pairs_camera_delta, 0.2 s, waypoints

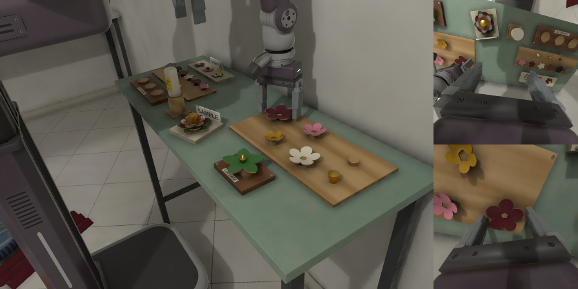R 156 -88 813, 11 83 55, -81 -24 53, 82. L -67 -318 799, 11 83 55, -50 -43 75, 94. Base. Camera 423, -11 -83 -55

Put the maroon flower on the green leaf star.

R: position x=+0 y=+0 z=+0 grip=-8 | L: position x=+0 y=+0 z=+0 rotation rx=+0.0 ry=+0.0 rz=-0.1 | base forward=+0 left=+0 turn_left=+0.0
